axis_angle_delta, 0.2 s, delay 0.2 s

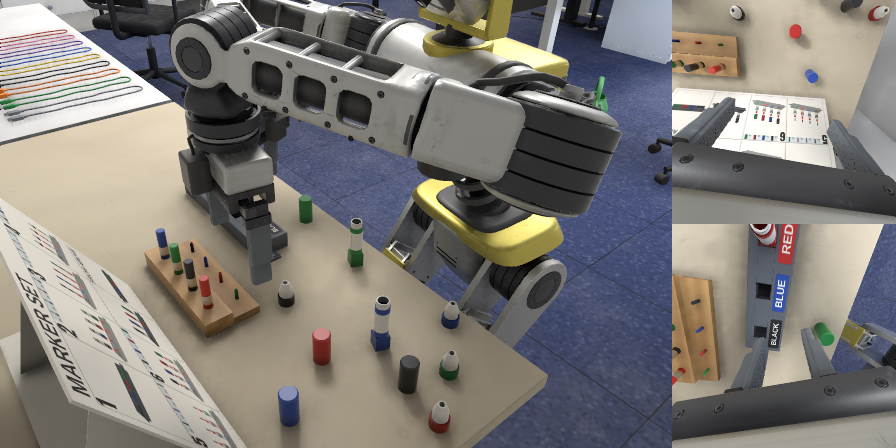R 298 -168 119, 0 -1 -100, -86 -50 0, 41. L 459 158 242, 0 0 -100, 0 100 0, 110. Base. Camera 609 627 601, -41 -71 -57, -87 50 1

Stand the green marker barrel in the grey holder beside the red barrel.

right position: -4.2 7.9 0.1; rotation: 0.11 0.04 -0.99 5.9
left position: 0.0 0.0 0.0
base: 0.0 0.0 0.0
